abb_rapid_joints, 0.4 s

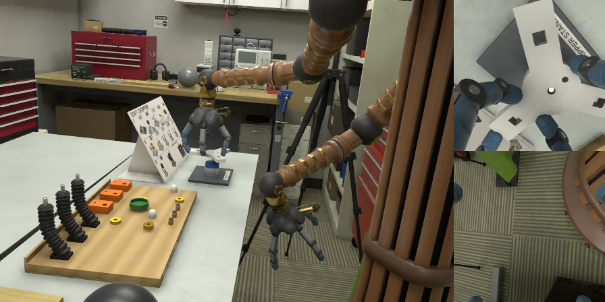R joints 4 36 -106 79 35 -103 -6, 361 17 620, 5 -52 -85, -13 84 -52, 195, tips 0 -110 179, 109 0 179, 0 109 179, -109 0 179. L joints -42 68 93 71 -70 -80 22, 786 171 850, 0 0 -100, -60 -80 0, 119, tips 0 75 179, 24 -1 177, 0 -64 178, -26 -1 177. Torso joints 414. Base. Camera -601 907 1311, 82 -50 -28, -50 -86 7
T_ROB_R: MoveAbsJ [4.4,35.8,-106.0,79.3,34.5,-103.3,-5.9], vmax, fine, tool0;
T_ROB_R: g_MoveTo 195.4;
T_ROB_R: Set_thumb [0.0,-109.6,178.9];
T_ROB_R: Set_index [109.4,0.0,179.0];
T_ROB_R: Set_middle [0.0,109.4,179.0];
T_ROB_R: Set_ring [-109.4,0.0,179.0];
T_ROB_L: MoveAbsJ [-41.9,68.0,93.4,70.7,-69.9,-79.9,22.1], vmax, fine, tool0;
T_ROB_L: g_MoveTo 119.2;
T_ROB_L: Set_thumb [0.0,74.8,178.6];
T_ROB_L: Set_index [24.1,-0.5,177.0];
T_ROB_L: Set_middle [-0.4,-64.1,178.3];
T_ROB_L: Set_ring [-25.5,-0.5,177.3];
Set_torso [414.0];
Set_base [0.0,0.0,0.0];

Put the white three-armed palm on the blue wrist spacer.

T_ROB_L: MoveAbsJ [-41.6,67.4,93.5,69.9,-69.4,-79.3,22.4], vmax, fine, tool0;
T_ROB_L: g_MoveTo 104.6;
T_ROB_L: Set_thumb [0.0,52.9,175.8];
T_ROB_L: Set_index [2.1,0.4,165.0];
T_ROB_L: Set_middle [0.0,-33.7,170.7];
T_ROB_L: Set_ring [-5.5,-1.5,167.3];
